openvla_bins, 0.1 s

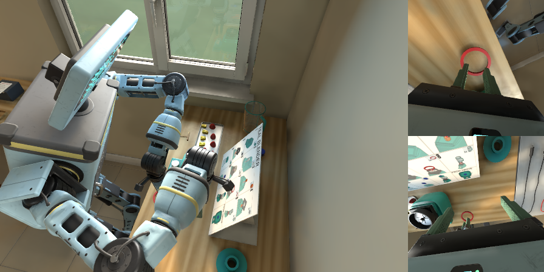R -6 209 833, 0 68 74, -16 73 -67, 108. L -186 239 1067, 0 68 73, -55 -62 57, 34. Base. Camera 1005, 1 -68 -74

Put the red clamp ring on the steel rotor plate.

128 128 128 128 128 128 250 128 130 130 128 128 128 78 128 128 128
